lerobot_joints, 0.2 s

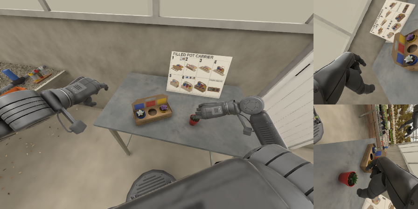R joints -25 41 39 129 87 -80 -85, 305 -359 124, 54 -8 -84, 13 99 0, 41, tips 15 8 125, 15 86 126, 6 43 74, -10 40 66, -22 39 59. L joints 76 56 -68 134 44 -57 29, 443 101 285, 54 -6 -84, -53 75 -39, 42, tips 15 -8 125, 15 -85 125, 6 -44 74, -10 -40 66, -21 -39 60. Torso joints 347. Base. Head -19 49. Camera 68 -26 596, 62 -21 -76, -32 -95 0
{"right_j1.pos": -24.8, "right_j2.pos": 41.4, "right_j3.pos": 38.9, "right_j4.pos": 129.2, "right_j5.pos": 86.6, "right_j6.pos": -80.0, "right_j7.pos": -85.2, "right_grip.pos": 43, "right_thumb_x.pos": 14.8, "right_thumb_y.pos": 8.5, "right_thumb_z.pos": 124.6, "right_index_x.pos": 14.7, "right_index_y.pos": 85.6, "right_index_z.pos": 125.5, "right_middle_x.pos": 6.2, "right_middle_y.pos": 43.4, "right_middle_z.pos": 73.8, "right_ring_x.pos": -9.7, "right_ring_y.pos": 39.9, "right_ring_z.pos": 65.7, "right_little_x.pos": -21.5, "right_little_y.pos": 39.3, "right_little_z.pos": 59.1, "left_j1.pos": 76.5, "left_j2.pos": 56.1, "left_j3.pos": -68.4, "left_j4.pos": 134.4, "left_j5.pos": 43.5, "left_j6.pos": -56.8, "left_j7.pos": 28.6, "left_grip.pos": 44, "left_thumb_x.pos": 15.1, "left_thumb_y.pos": -7.6, "left_thumb_z.pos": 124.7, "left_index_x.pos": 15.0, "left_index_y.pos": -85.2, "left_index_z.pos": 125.3, "left_middle_x.pos": 6.4, "left_middle_y.pos": -43.6, "left_middle_z.pos": 74.3, "left_ring_x.pos": -9.8, "left_ring_y.pos": -40.5, "left_ring_z.pos": 65.8, "left_little_x.pos": -21.1, "left_little_y.pos": -38.8, "left_little_z.pos": 59.6, "t1.pos": 347.4, "forward.pos": 0.0, "left.pos": 0.0, "turn_left.pos": 0.0, "pan.pos": -18.5, "tilt.pos": 48.8}

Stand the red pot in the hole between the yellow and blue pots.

{"right_j1.pos": -24.8, "right_j2.pos": 40.9, "right_j3.pos": 37.6, "right_j4.pos": 128.5, "right_j5.pos": 85.7, "right_j6.pos": -79.3, "right_j7.pos": -86.1, "right_grip.pos": 55, "right_thumb_x.pos": 14.7, "right_thumb_y.pos": 0.3, "right_thumb_z.pos": 124.6, "right_index_x.pos": 14.7, "right_index_y.pos": 93.8, "right_index_z.pos": 125.6, "right_middle_x.pos": 6.2, "right_middle_y.pos": 43.7, "right_middle_z.pos": 73.5, "right_ring_x.pos": -9.8, "right_ring_y.pos": 39.9, "right_ring_z.pos": 65.7, "right_little_x.pos": -21.4, "right_little_y.pos": 39.5, "right_little_z.pos": 58.9, "left_j1.pos": 76.5, "left_j2.pos": 56.1, "left_j3.pos": -68.4, "left_j4.pos": 134.4, "left_j5.pos": 43.6, "left_j6.pos": -56.8, "left_j7.pos": 28.6, "left_grip.pos": 44, "left_thumb_x.pos": 15.2, "left_thumb_y.pos": -7.5, "left_thumb_z.pos": 124.7, "left_index_x.pos": 15.0, "left_index_y.pos": -85.4, "left_index_z.pos": 125.3, "left_middle_x.pos": 6.4, "left_middle_y.pos": -43.8, "left_middle_z.pos": 73.6, "left_ring_x.pos": -9.9, "left_ring_y.pos": -40.5, "left_ring_z.pos": 65.8, "left_little_x.pos": -20.8, "left_little_y.pos": -38.8, "left_little_z.pos": 59.7, "t1.pos": 347.4, "forward.pos": 0.0, "left.pos": -0.1, "turn_left.pos": 0.0, "pan.pos": -18.5, "tilt.pos": 48.7}
